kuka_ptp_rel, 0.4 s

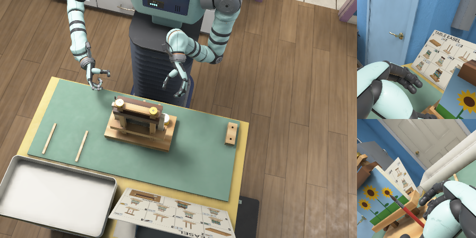R joints -10 42 -16 115 136 -21 0, 381 -175 135, 18 98 0, 98 -18 -5, 34, tips 13 8 93, 13 72 94, 6 37 62. L joints 11 5 -42 139 -7 -119 149, 399 100 223, 78 -37 -51, -43 -90 0, 45, tips 13 -11 105, 20 -68 105, 5 -68 105. Torso joints 300. Base. Camera 999 161 1312, -41 -1 -91, -21 97 9

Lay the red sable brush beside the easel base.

R: PTP_REL {A1 -0.23, A2 0.25, A3 0.13, A4 0.42, A5 0.00, A6 0.14, A7 0.10}
R: GRIP(34.6)
L: PTP_REL {A1 -0.11, A2 -0.10, A3 -0.05, A4 0.36, A5 -0.05, A6 -0.21, A7 -0.20}
L: GRIP(45.1)
